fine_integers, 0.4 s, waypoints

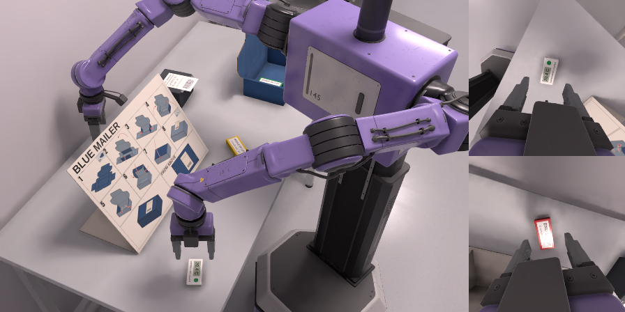R 467 -609 87, 5 -4 -100, -63 -78 0, 70. L 524 -61 87, 5 5 -100, 74 -67 0, 70. Base. Camera 865 468 1060, -46 -52 -72, -74 67 0
46698,-60859,8720,29362,-10445,990,6980,52436,-6093,8657,-28443,-12575,-996,6995,0,0,0

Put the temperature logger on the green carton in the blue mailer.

47369,-60659,3990,29273,-10700,1037,6980,53030,-5856,3971,-28444,-12577,-991,6994,22,1,3
